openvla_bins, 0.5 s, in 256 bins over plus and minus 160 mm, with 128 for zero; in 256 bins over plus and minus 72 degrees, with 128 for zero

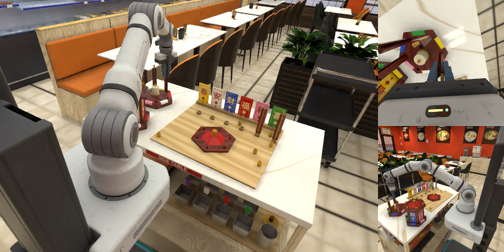R -122 -274 1223, -5 81 58, 77 -34 54, 13. Base. Camera 1528, 6 -81 -58

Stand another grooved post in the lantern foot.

128 132 131 128 128 128 66 128 128 128
